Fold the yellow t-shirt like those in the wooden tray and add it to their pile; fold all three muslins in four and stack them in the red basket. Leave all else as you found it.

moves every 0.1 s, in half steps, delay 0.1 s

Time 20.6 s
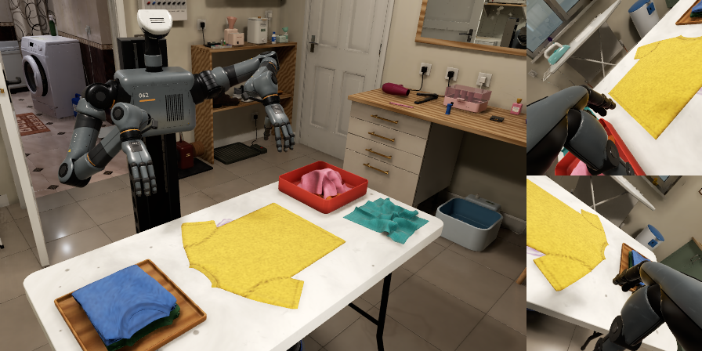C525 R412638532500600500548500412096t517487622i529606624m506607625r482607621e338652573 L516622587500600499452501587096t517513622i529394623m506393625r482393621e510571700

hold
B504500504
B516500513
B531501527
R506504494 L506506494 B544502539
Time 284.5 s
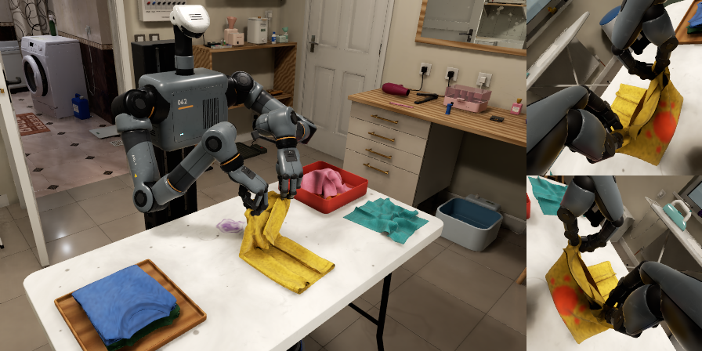C525 R497636491493600502596507471000t518541621i524558624m506555623r486542556e419647523 L521635513498600507472493596000t518458621i525442624m506444623r486457556e543619614

Re508510494
hold
hold
hold
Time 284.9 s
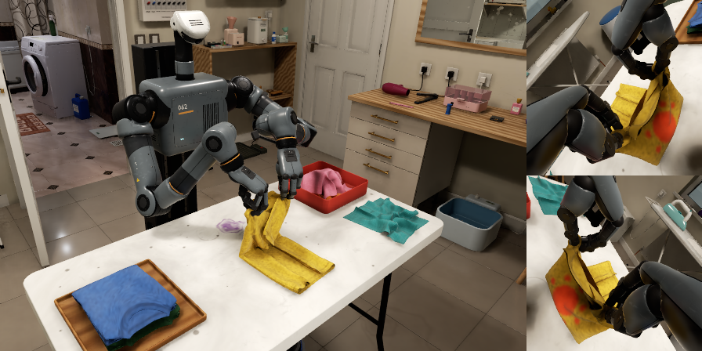C525 R497636490493600502596507471000t518541621i524558624m506555623r486542556e421649522 L521635513498600507472493596000t518458621i525442624m506444623r486457556e544621613

hold
R516506484500500504500e500488478 L516506482502498502500
R533512467502502506500e503474460 L535512463506498502500
R539516457502502506500e511472464 L543518455508500502500
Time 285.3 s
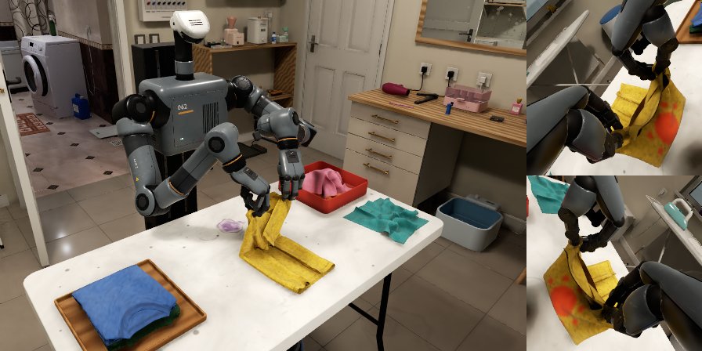C525 R499636488492600502595509471000t518541621i524558624m506555623r486542556e421648520 L523635511497600508472492596000t518458621i525442624m506444623r486457556e543621612

R539520459502502506500e518476476 L543520457506500502500
R539522465502502506500 L539522461504498502500
R537522467502500506500 L539522463506498500500
R535524465502500506500 L537526463506498500500
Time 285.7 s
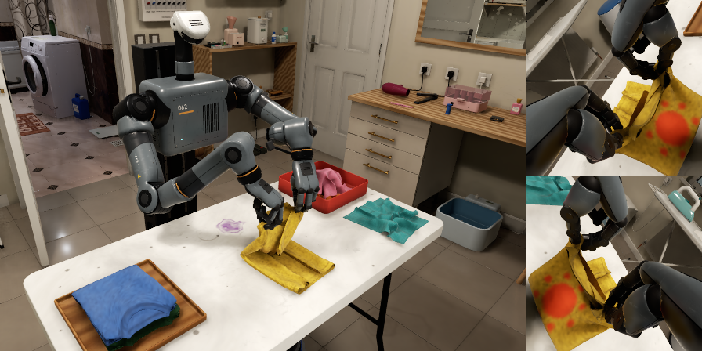C525 R508641480486599505594514470000t518541621i524558624m506555623r486542556e425642514 L532640502495599513471486595000t518458621i525442624m506444623r486457556e542618605

R535528463500502506500 L537528463506498502500
R537532465500502506500 L537532463506498502500
R537536467502502506500 L537538465506498502500
R535542467502502508500 L535544465506498502500
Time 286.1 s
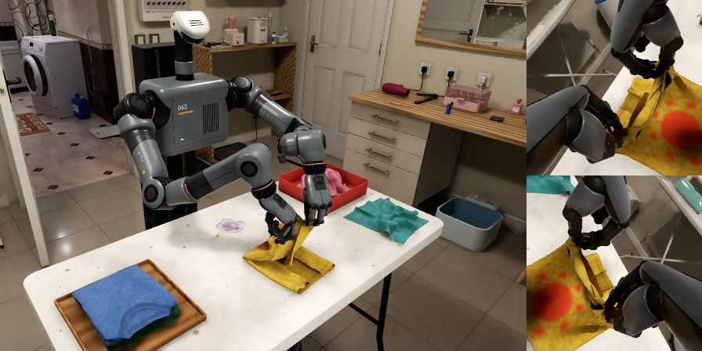C525 R515647472481598506593520470000t518541621i524558624m506555623r486542556e430637511 L540646494493598519470480593000t518458621i525442624m506444623r486457556e540615597

R533546467502502508500 L535548467508498502500
R530546470502500508500 L530546468508500502500t501487495
R528542476502500506500 L526542472508500502500
R522536480502502506500 L522538478506498500500i499508497
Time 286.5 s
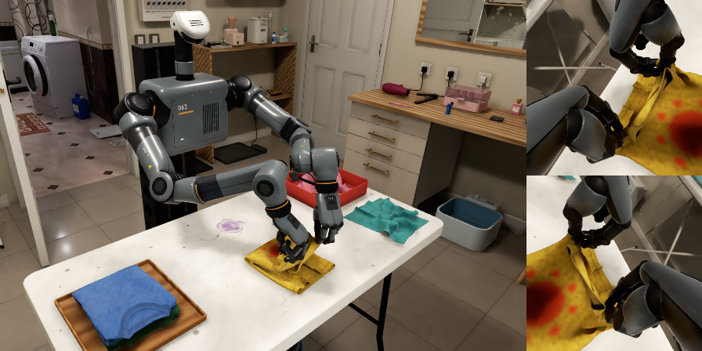C525 R522657465475596509591527470000t518541621i524558624m506555623r486542556e437630509 L547656487491596525471473592000t518458621i525442624m506444623r486457556e534613588

R518532482 L518534482
R514528484500500502500 L514530484502500500500t501487495
R512526488500500504500 L512528484504500500500
R512524490500500504500 L510526486504500500500
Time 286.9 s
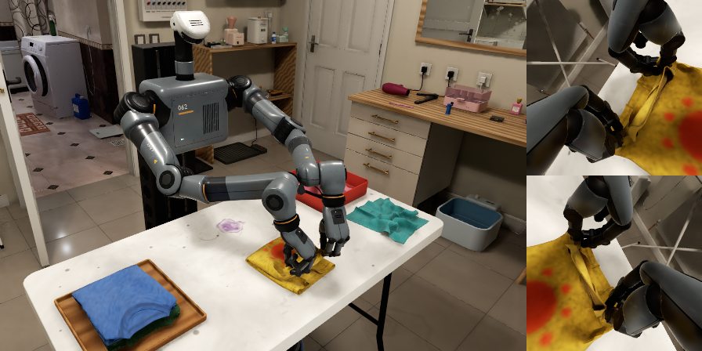C525 R525664462471595511590531469000t518541621i524558624m506555623r486542556e442625509 L551663483490595529470470591000t518458621i525442624m506444623r486457556e528610580

R510522492500500504500 L508522490504500500500i499509497
hold
L502502498m500507497
R498500500
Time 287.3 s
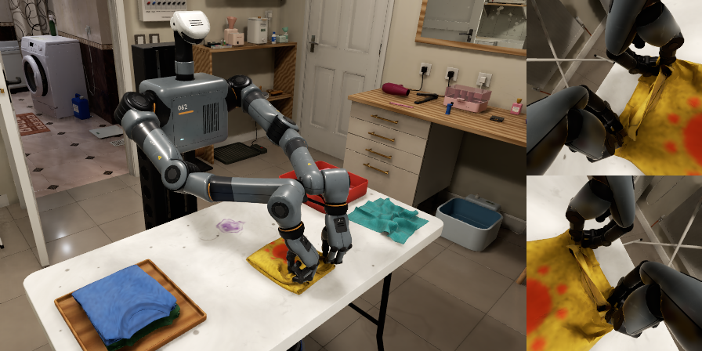C525 R527667461469594511589533469000t518541621i524558624m506555623r486542556e446621510 L552667482489594531470467590000t518458621i525442624m506444623r486457556e522607574

hold
hold
R500500500
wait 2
R502502498498500496500 L502502500496500500500
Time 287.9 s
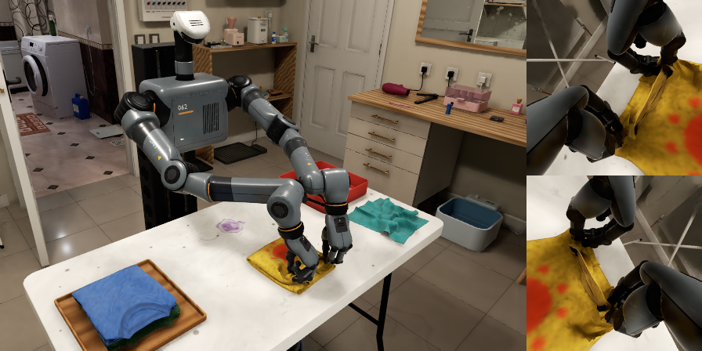C525 R527667460469594511589533469000t518541621i524558624m506555623r486542556e446622510 L552667482490595531470467590000t518458621i525442624m506444623r486457556e521607573

R504504496498500492500 L502506498492500498500
R504504494498500490500 L504506496490500498500
R504502494498500490500t501513495i499490497 L504504496492500498500
R502502496496500492500t501511496i499491497m500495498 L504500496492500498500t501487495
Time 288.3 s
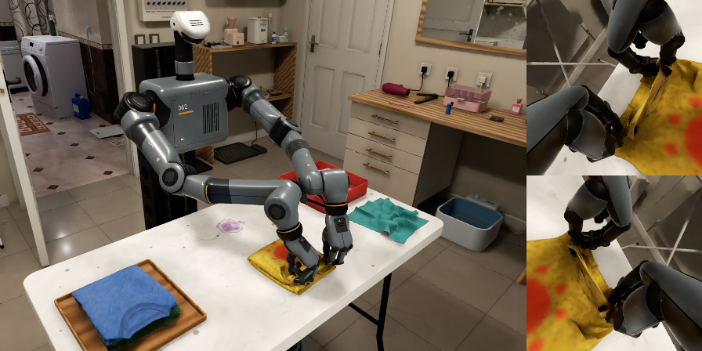C525 R528668460474596509591527469000t518541622i524558624m506555623r486542556e444623510 L553668481491596526470473591000t518458621i525442624m506444623r486457556e524609576

R502502496496500494500 L504500498492500498500m500506497
R504500496498500494500t500507498i500494498m500498499r500500502 L504500498494500498500t500492497i499506498m500504498r500501502
R504500496498500494500t500498500i500500499m500502500r500498506 L502502496494500498500t499502501i500501500m500498500r500503506
R502500496498500494500t499492501i500504500m500506501r500499506 L502500496494500498500t499509502i500497500m500495501r500501507
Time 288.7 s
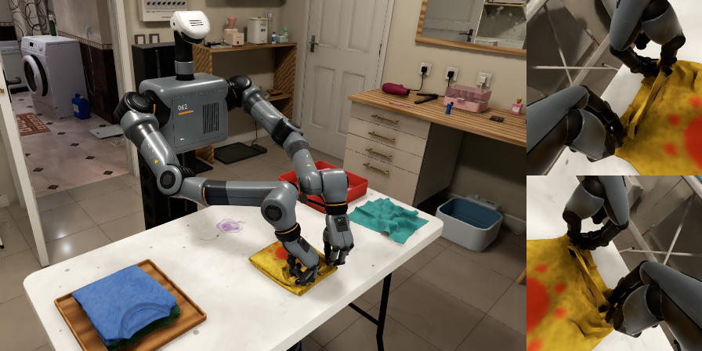C525 R529668459479598507592522468000t518541622i524557625m506556623r487542557e442625510 L554668480493597521470478593000t518458621i525441624m506444623r487458557e526611579

R502500498498502494500t499492501m500505501r500499505 L504500496494500498500t499510502m500495501r500500507
R504498498498502494500t499489502i501506501m500507502r500499505 L504498496494500498500t499512502i501494501m500493501r500500506
R504500498498500494500t500494501m500504501r500499504 L502500496494500498500t500505501i500497501m500497501
R504500496498500494500t500494500i500505500m500505500 L502500496494500498500t500505500i500496500m500496500
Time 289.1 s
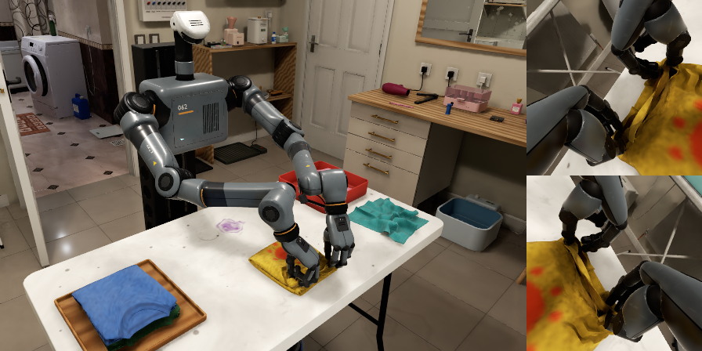C525 R529668458484598506593518467015t517531623i525563625m506563625r487540565e441627510 L555668479494598517469482594016t517469624i525437625m506437625r487459566e527613581

R504500494498502494500t500497500 L504500494492500498500
R508500492496502492500 L506500492492500498500
R510500490496500490500 L508500490490500496500m500499500
R512500488496500490500 L510500488490500496500
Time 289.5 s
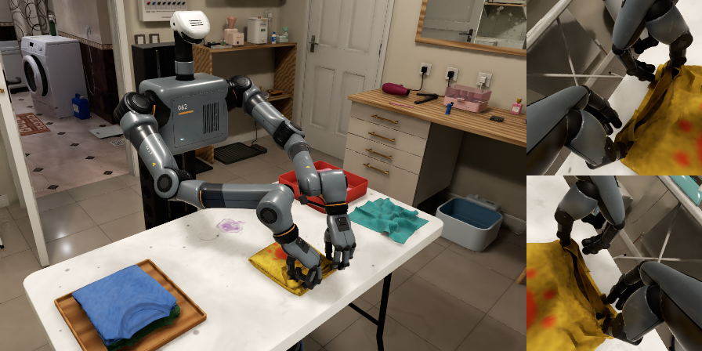C525 R531668456489599504593512466023t517527623i525566625m506566624r487540566e440628510 L556668477496599511469488594022t517472623i525434624m506434624r487459567e528614582

R514500486496502490500 L512502486490500498500
R518500484496502490500 L514502482490500498500
R518500482496500490500 L514500482490500496500
R516500482496500490500 L514500482490500496500
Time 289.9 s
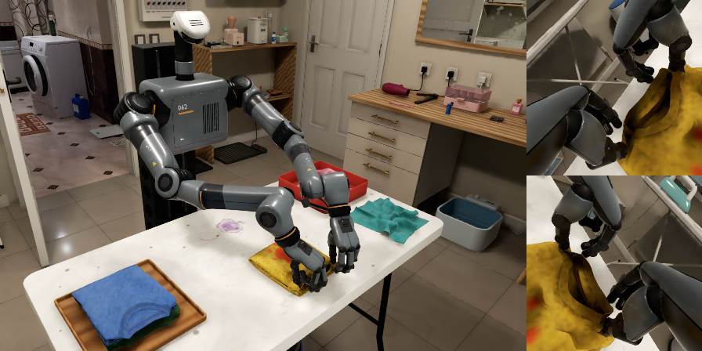C525 R535668453496600502594504465023t517527624i525566625m506566624r487540566e441628510 L559669474498600504469496595022t517472623i525434624m506434625r487459567e527614581

R516502484496502490500 L514500484490500496500
R514500486496502490500 L512500484490500496500
R512498488496500490500t500499500i500501500m500501500 L510498488490500496500t500501500i500499500m500499500
R508490488496498492500 L510490490490502498500
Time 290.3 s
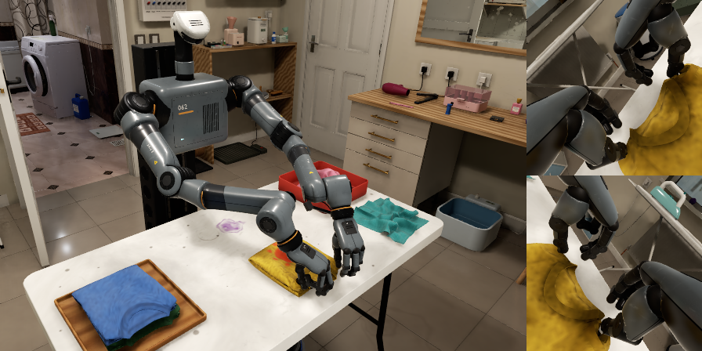C525 R538668450503600499593497465023t517527624i525566625m506566624r487540566e442626510 L562669470501600497469503595022t517472623i525434624m506434625r487459567e526614580

R504480490498494494500t500498500i500501500m500502500 L510480494492506498500t500502500i500498500m500498500
R502470490498492494500t500499500i500501500m500501500 L508470496494506498500
R498466492496492492500t500498500i500502500m500502500 L508466500494508498500t500502500i500497500m500498500
R490466496494486492500 L504466508494516496500t500502500m500498500e530496528
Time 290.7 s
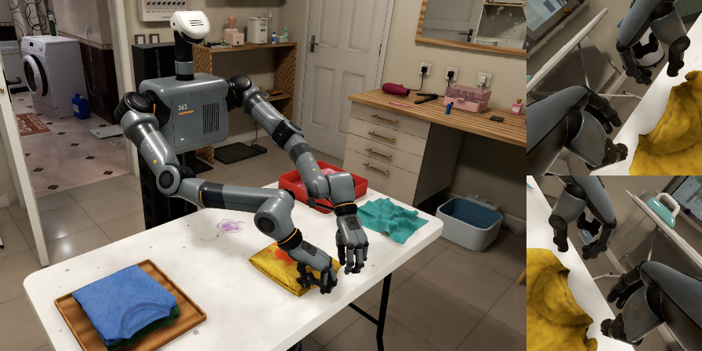C525 R539664447508600497595491469026t517526624i525568625m506568624r487540566e442625509 L563664468502600491473509596026t517474623i525432624m506432625r487459567e527613581

R482470500492480496500t500497500i500502500m500502500 L500470518494522492500t500503500i500497500m500497500e537502541
R474470502492476496500i500502500 L498472530494524492500t500502500m500498500
R466470505492476494500t500498500i500502500m500502500 L497472536494526492500t500503500i500498500m500498500
R460474507490476494500t500498500i500502500m500502500 L495472542494526492500t500502500
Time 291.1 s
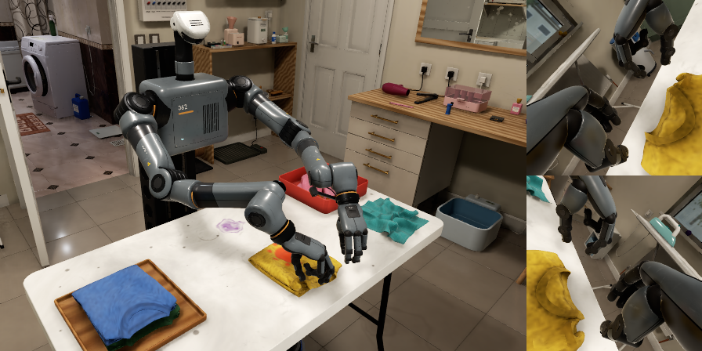C525 R535657447514599493598485484031t516523623i526570625m506570624r487540566e437627506 L564657473506599486489515598031t517477623i526429624m506429625r487459567e534614588

R460478509490476496500t500498500i500502500m500503500 L489476542494526492500t500503500i500498500m500498500
R464484513492476496500t500498500i500502500 L487484540494526492500t500502500m500498500
R470490516492474496500t500497500i500502500m500502500 L485490534496526492500t500502500i500498500m500498500
R478496516494472498500 L484494526498528492500m500498500
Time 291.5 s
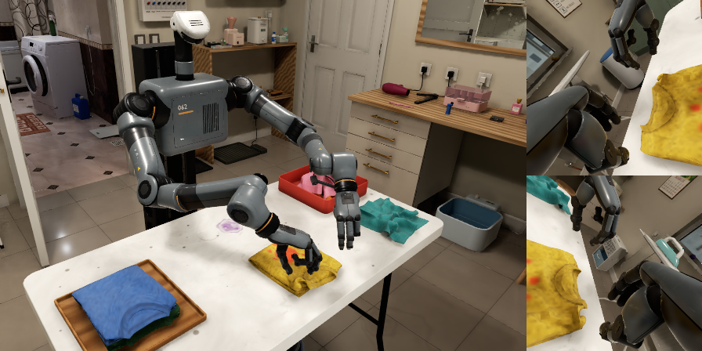C525 R527653449519597488598481503035t516521623i526573625m506573624r487540566e428631505 L562653481510597480509519598036t516479623i526427624m506427625r487459567e541616600

R482500516494470502500i500502500m500502500 L484500520500532494500t500502500i500498500m500498500
R484504516494470502500 L484504518502534494500
R484506516494470502500t500498500i500502500m500502500 L484506518504534494500t500502500i500498500m500498500
R482508516496470502500 L484508516504534494500
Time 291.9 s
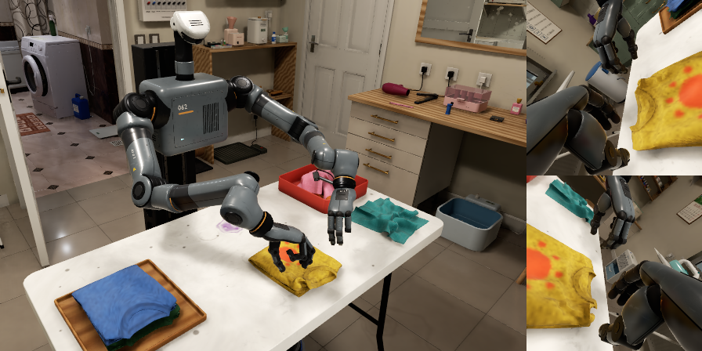C525 R524653453522597488595482525039t516519623i526575625m506575625r487540566e425632504 L558653485511597477533518593040t516481623i526425624m506425625r487459567e543616604

R484512516496472504500 L488510514502532494500
R492510510498482502500 L492508510500520498500
hold
L500502502502500500500
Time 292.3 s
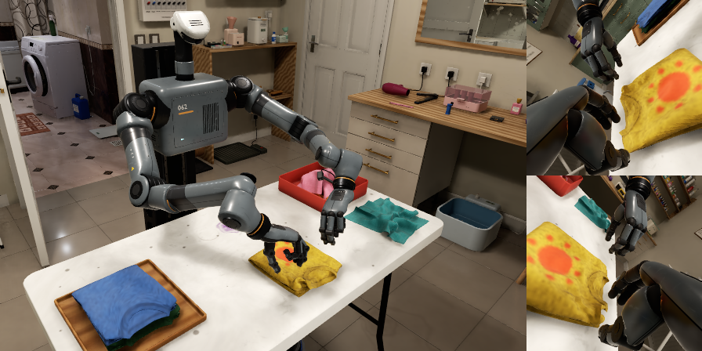C525 R521655455522597489590484541042t516518623i526576625m506576625r487540566e423631502 L556655488509597477550516585042t516482623i526424624m506424625r487459567e543615604

L500500500
hold
hold
R502512510500498494500 L490514496496506504500
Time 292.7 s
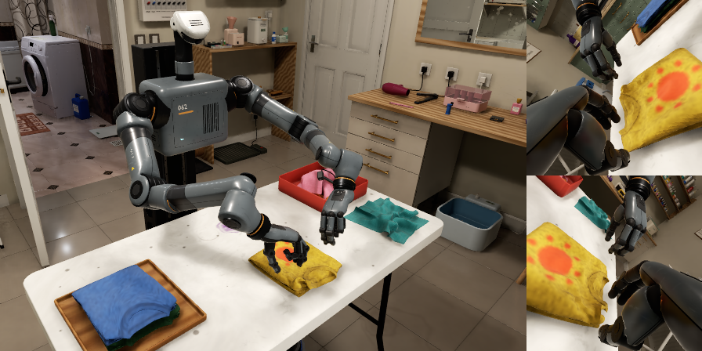C525 R521655455522597489590484541042t516518623i526576625m506576625r487540566e424631502 L556655488510597477550515585042t516482623i526424624m506424625r487459567e543615604

R504526520502496488500 L480526492494512506500
R506534522502494486500 L478532490492514508500
R506532518502494486500 L484530490492514508500
R504532514502494486500 L488532494492514508500
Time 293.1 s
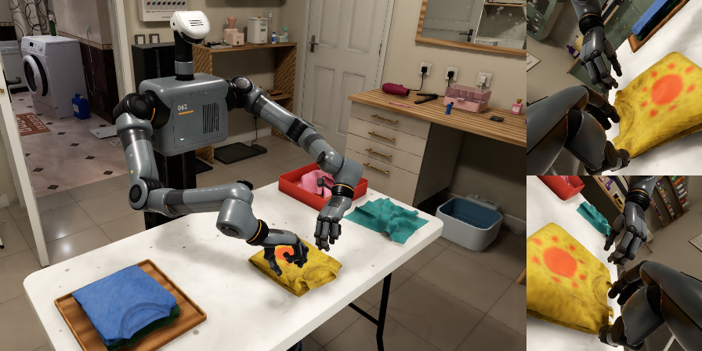C525 R522660459530595491587476544042t516518623i526576625m506576625r487540566e422635505 L552660486503596472556521580042t516482623i526424624m506424625r487459567e541618602

R502530508502494488500 L492530496492514508500
R500530504502496492500 L496530498
R500530502 L498530500
R500532502 L500528500
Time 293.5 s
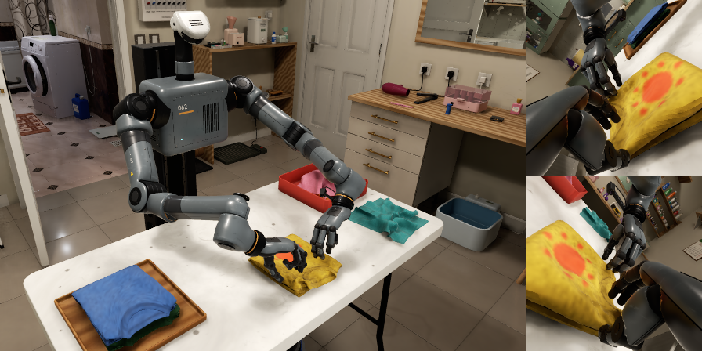C525 R523667460538592493583470546042t516518623i526576625m506576625r487540566e421638508 L550667485497595468561527575042t516482623i526424624m506424625r487459567e538620599

R500528502 L500526500
R500522500 L500522500
R500514500t501502500i500498500m500498500 L500516500t500498500i500502500m500502500
R500510500t501507499i500496499m500497499r500500499 L498508500500502500500t501494499m500503499r500500499
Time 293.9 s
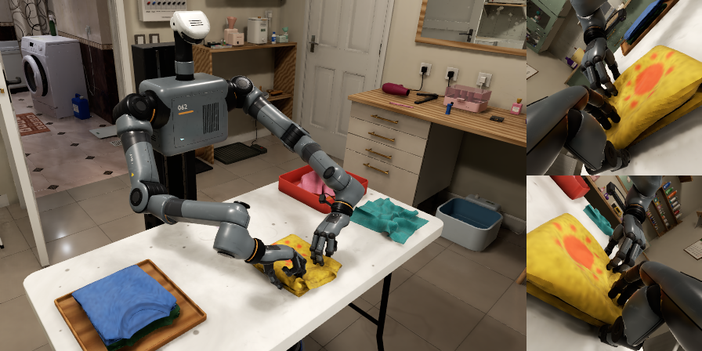C525 R523672461538592493583469546042t516518623i526576625m506576625r487540566e421639509 L550672485497595468561527575042t516482623i526424624m506424625r487459567e537622598

R502510500502500498500t502515498i499493499m500493499r500500497 L498508498498502502500t502485498i500506499m500507498r500500497
R504510500t503523495i499489498m500490497 L500508496t503477495i499510498m500511497
R502508500502498496500t503523494i499488498m500489497r500500497 L500506498498500502500t502477494i499512498m500511497r500500497
R502502502502498496500t502517494i499489497m500490497r500500497 L498500498498500502500t501483495i499511498m500510498r500500497
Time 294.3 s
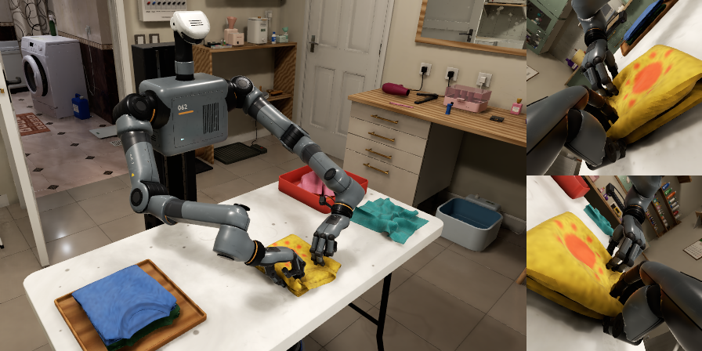C525 R524673461539592494583468546016t518535620i525568624m506567623r487540564e421639509 L550673485496594467561528574016t518465620i525432623m506433622r487459564e536622597

Rt501507498i499491498m500494499r500500497 L498500498498500502500t500496500i500505500m500505500r500500497
R502500500502500498500t500505499i499491498m500495499r500500497 L498502498498500502500t499506503i500501500m500501501r500500497
R504502500t500506498m500494499r500500497 L500502498498500502500t500504502i500502500m500501500r500500497
R504502500500500498500t501508498i499491498m500494499 L500502498498500502500m500502500
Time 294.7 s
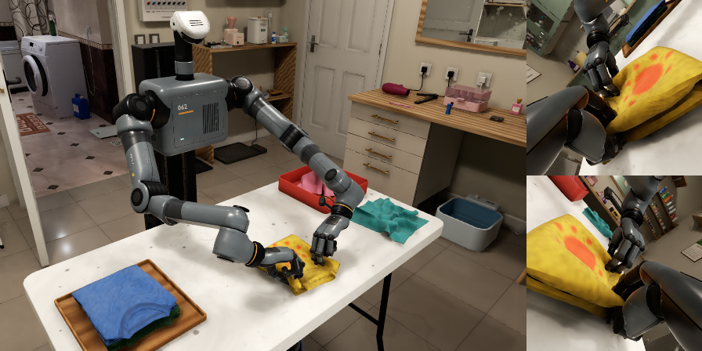C525 R524673461541591496582466546004t518543619i525563623m506562622r487540560e422639509 L550673484494594466561530573008t518461620i525436623m506437623r487459561e535623597

R502502500500500496500t501509497i499491498m500493499r500501498 L498502498498502502500i500503500r500499497
R502502502t501511497i499490498m500493498 L498502498498502502500t500498500i500503500m500503500
R504504502502498498500t501512496i499489497m500492497r500501499 L498500496498500502500i500503500
R504504500502498498500t501513495i499488497m500491497r500501499 L498502496498500502500t500497500i500503500m500503500r500499499
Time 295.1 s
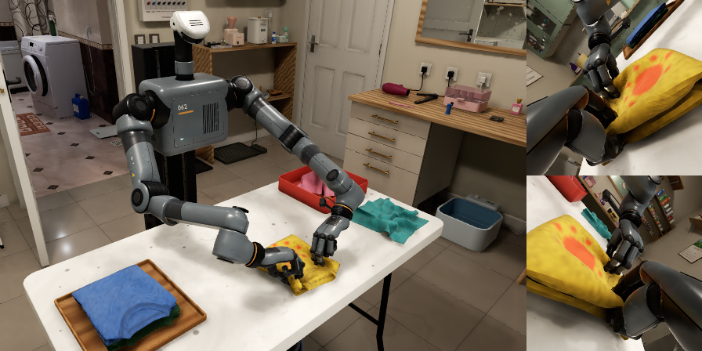C525 R525673461543590496581464546002t518543620i525562624m506560623r487541558e422640509 L549673484493593464561533572007t518461621i525438624m506439623r487458558e535623596

R502502500t501514494i499488496m500490496r500501499 Lt500497499i500503499
R502502500500500498500r500501499 L500502500498500500500t500496499i500504499m500503499r500499499
R502504500502500498500t502515494i499487496m500490496 L500502500496500502500t501493498i500505499m500504498
Lt501491497i500506499m500506498
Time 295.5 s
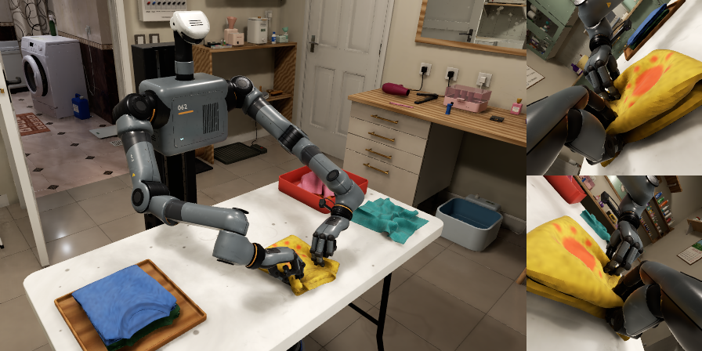C525 R525673461544590497580462546001t518543620i525561624m506559623r486542557e422639509 L549673483492592463561534572005t517460621i525439624m506440623r486457557e535623596

Lt501494498i500505499m500504499
Rt502516493i499487495m500490495 Lt501496499i500504499
Rt502517493m500489495 Lt501493498i500505498m500505498
Lt501491497i499506498m500506498
Ri499487495 Lt502488496i499508498m500507498
Lt502486494i499509497m500508496
Ri499486495 Lt502483493i499511496m500509495
Lt503482492i499511496m500510495
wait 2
R500498500498500498500 L500496500498500498500
R498494500498500496500t502518492 L500492500i499512496
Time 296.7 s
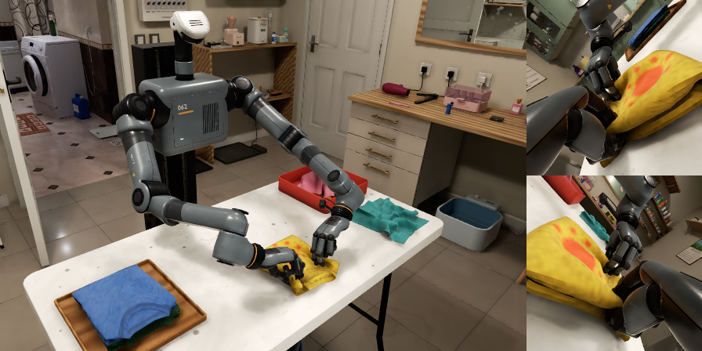C525 R525673462545590498580462546001t518542621i525560625m506559624r486542556e422639509 L549673483491592462560535571002t517459621i525440624m506441623r486457556e534623596

R498488502496498496500 L500488502496500498500t502488496i499508497m500507497
R498486502496498496500t501515494i499488496m500490496 L500486502494500498500t501495499i500505499m500504499e510498514
R496484502498500494500t500507497i499491497m500494497 L498484504494500498500
R496482502498500494500t500504499i499493498m500495498 L498482504496502498500
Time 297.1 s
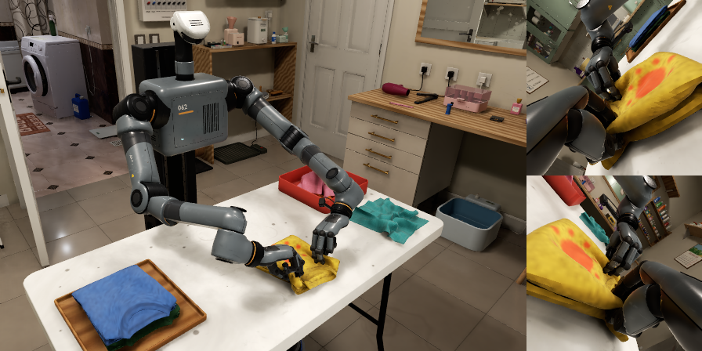C525 R525671462547588496578461548000t518542621i525560625m506558624r486542556e421640510 L549671483493591459561536570003t517459621i525440624m506441624r486457556e536624599

R496482504496500494500t500505499 L496482506494502498500m500505498
R496480504496500492500 L496480506492500496500t501493498i500506498
R494478506496498492500 L496480506492500496500
R492476506496498492500t501507498 L496478506492502498500
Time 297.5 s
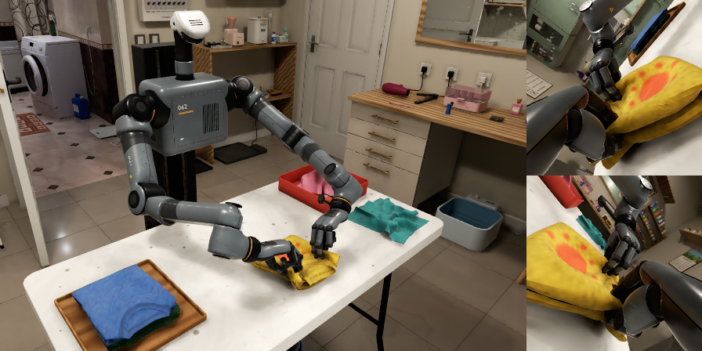C525 R524667462551586494576458549002t517540622i525559625m506558624r486542556e418642511 L548667484495589455562538568003t517460622i525440625m506442624r486457556e538625603

R492476506496498492500i499494498m500495498 L496476506492502498500
R492478506496498492500 L494476508492500496500
R496484504 L496484506
Rt500508497
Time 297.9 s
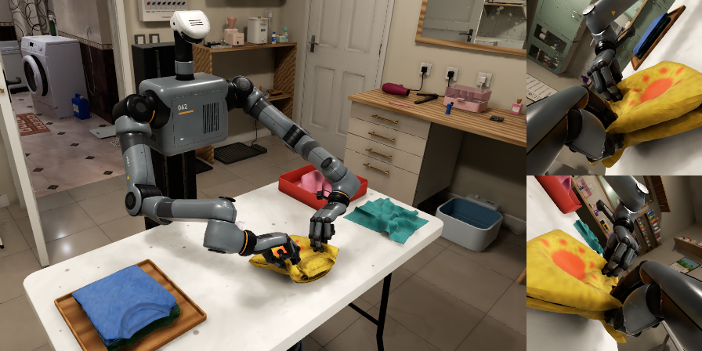C525 R523662463556582492573455551002t518540622i525559625m506558624r486542556e416644512 L548662485497587450564540566003t517460622i525440624m506442624r486457556e539626607

R500500500500500500500
hold
hold
hold
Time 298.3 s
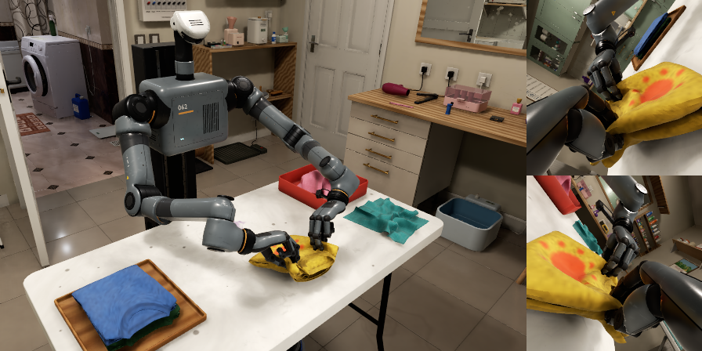C525 R523661463557582492573455551002t517540622i525559625m506558624r486542556e415644512 L547661486497586450564540565003t517460622i525440624m506442624r486457556e539626608

L500498502
hold
R500498502
R500498502 L498498500
hold
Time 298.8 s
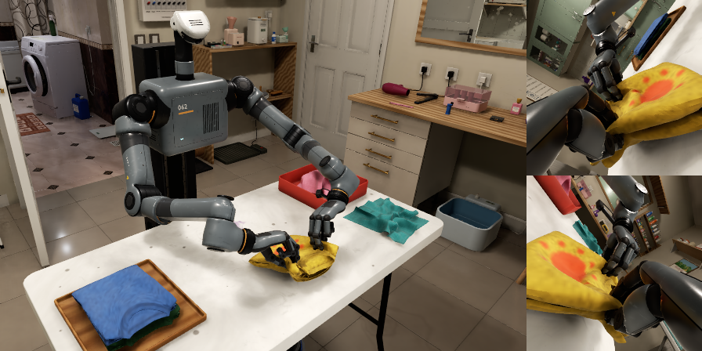C525 R523661464557582492573455551002t517540622i525559625m506558624r486542556e415644512 L547661486497586450564541565003t517460622i525440624m506442624r486457556e539626608

hold
hold
R496482506496500496500 L496484506496500498500
R490466510492500494500 L490466512492500494500
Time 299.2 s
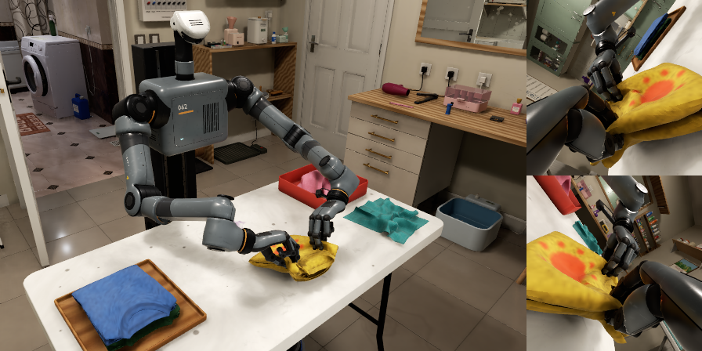C525 R523661464557582491573455551002t517540622i525559625m506558624r486542556e415644512 L547660486497586449564541565003t517460622i525440624m506442624r486457556e539626608

R486458514492500492500 L488458516492500492500
R486460516492500492500 L486462516492502492500
R486464514492500494500 L486464514492500494500
R486464514492500494500 L486466514492500494500
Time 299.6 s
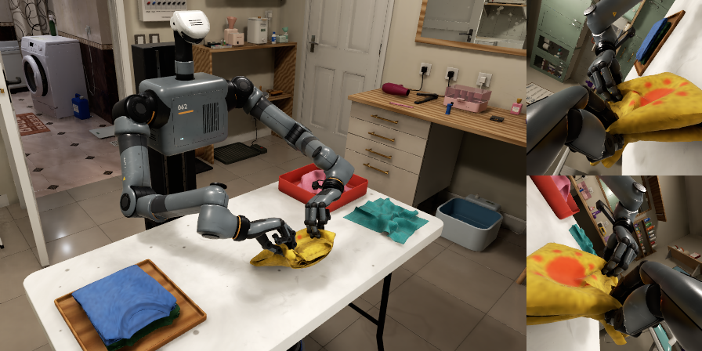C525 R520652467562578486570454554002t517541622i525559625m506558624r486542556e411646514 L545652489502583444567541562003t517460622i525440624m506442624r486457556e541626614

R484466516494500492500 L484464516492500494500
R484466518494500492500 L484466520494500494500
R484466520494500494500 L482468520494500494500e512492528
R482466520494500494500 L482466520492500494500
